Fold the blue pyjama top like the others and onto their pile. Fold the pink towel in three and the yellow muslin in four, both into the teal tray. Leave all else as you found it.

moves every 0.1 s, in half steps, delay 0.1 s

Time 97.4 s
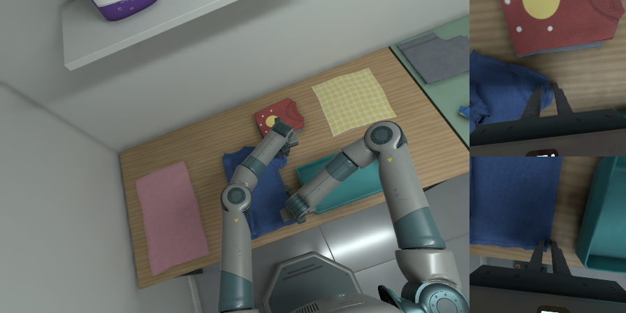C566 R509802295499600500595501530015e576699333 L498801369499600503595500530025e459712294

R494502496500502498497 L492504496500500498495
R492502496 L492504494e496500500
R492502496500500500494 L490502494500500500496
R490502496500500500494 L490502494500500500500
R490502496500500500495 L490502494500500500496
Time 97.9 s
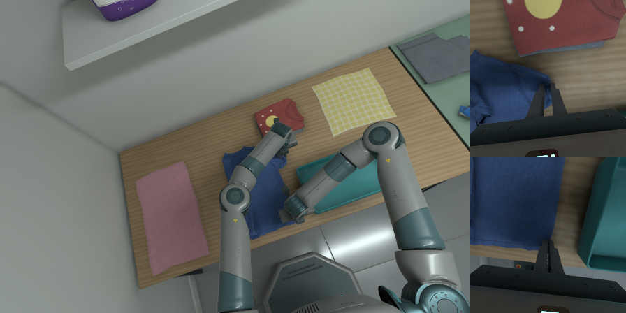C566 R508802295500600500595500530003e574699333 L497801369499600504595500530016e458711294

L490502494
L490502494500500500494
L488502494500500500494
L488502494
hold
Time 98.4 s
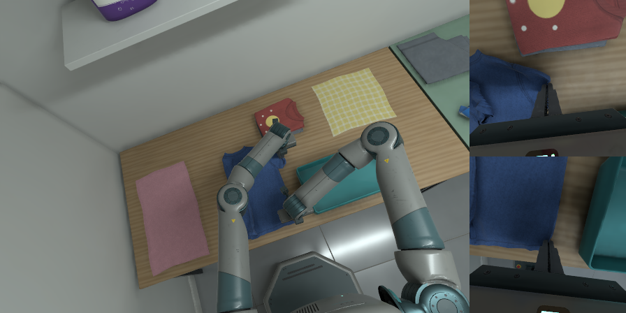C566 R507802295500600500595500530002e573699333 L496801368499600504595500530003e455711294

hold
hold
hold
R496490496502500494500 L492480496502500494500
R494476496504500490500 L488458494502500488500
R488464494504500486500 L478438491504500484500
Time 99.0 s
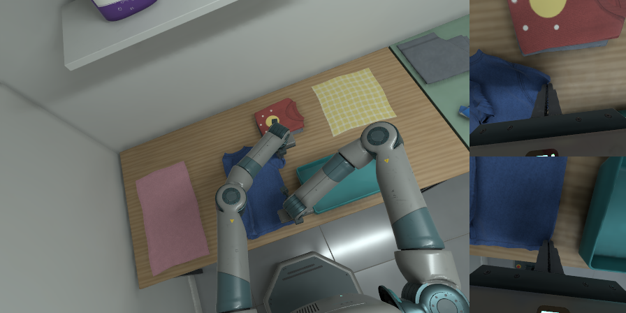C566 R507801295501600500595499530002e571698333 L495801368500600504595499530003e451709294

R482458491504500484500 L472428487507500482500
R478458489505500482500 L464428483507500482500
R474458489507500482500 L456430483507500482500e409464479
R468462487507500482500 L447438480505500482500
R464466487507500482500 L439442478507500482500
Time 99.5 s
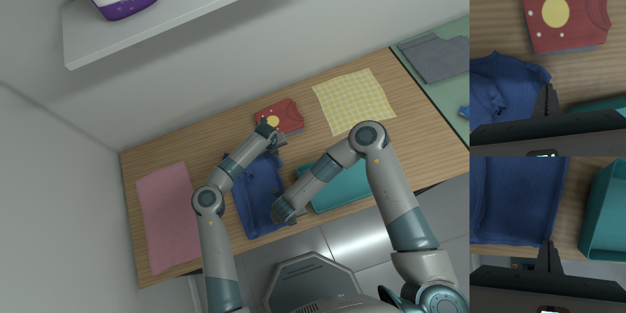C566 R503794293512599504595488530002e559691331 L489788366511599508595487530003e432702290

R460470485506500484500 L431450474505500482500
R456474483504500484500 L425456472507500482500
R454478483504500484500 L423464472507500482500
R452482483504500484500 L419472470507502482500
R452488483507500482500 L419482470505502482500e414510446
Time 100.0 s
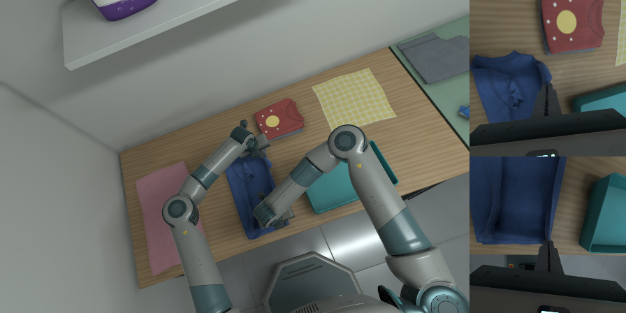C566 R494788291523597507593476529002e543688326 L474779361523596513592474529003e411700281

R452494483506500484500 L417492470505502482500
R452500483506500484500 L419502472505500482500
R454504485506500484500 L421510472507500482500
R458510483506500484500 L427520474507500482500
R460516485506500484500 L431528474507500482500
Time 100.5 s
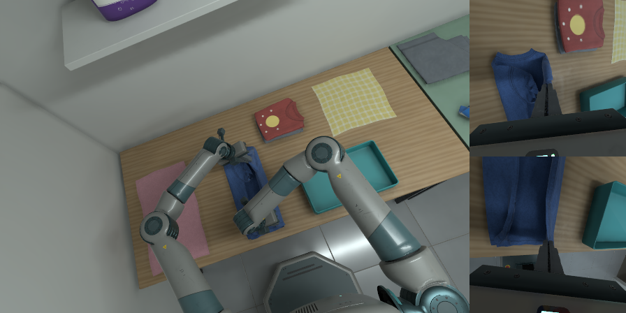C566 R485788288534593511589464528002e526690319 L458778356535592516588462527003e395704268

R466522485506500484500 L439536478507500482500
R468526489504500484500 L445542480506500484500
R474528491504500484500 L452550483506500484500e473546461
R478532491504500486500e447530458 L462556485504500484500e483550468
R486536494504498490500e459534467 L472562489
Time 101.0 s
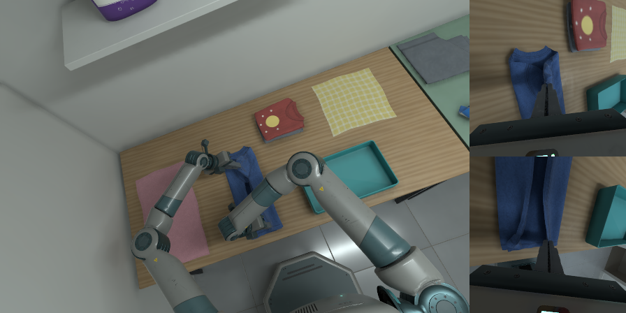C566 R478793285545588513584453526002e514696311 L446787352546587520583450525003e387713259

R490534496e477540479 L482560491502500494500
R496526496e490538490 L492546496
hold
hold
hold
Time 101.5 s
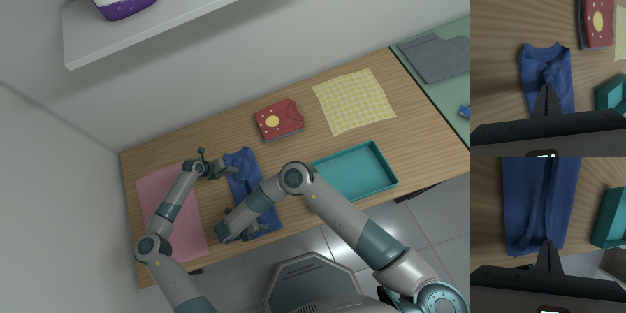C566 R476799285548587515583450526002e511701308 L443796351549584521581447524003e387719257

hold
hold
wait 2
R506498500 L506496498
hold
hold
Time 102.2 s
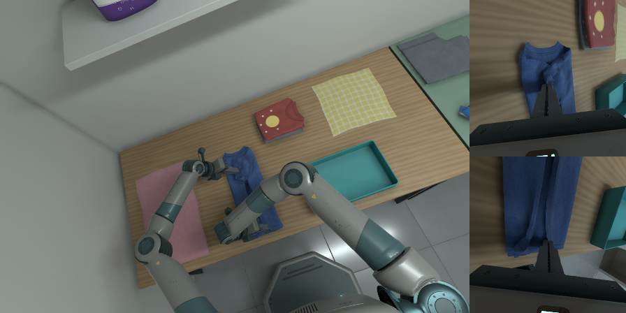C566 R476799285547587515583450526002e512701309 L443796351549585521581447524003e387719257

hold
hold
R506496502500500500510 L502496500500500506510
R510494502500500500520 L502494500498500512522
R512492502 L502492500496500516500
R512490500 L500490500493500520500
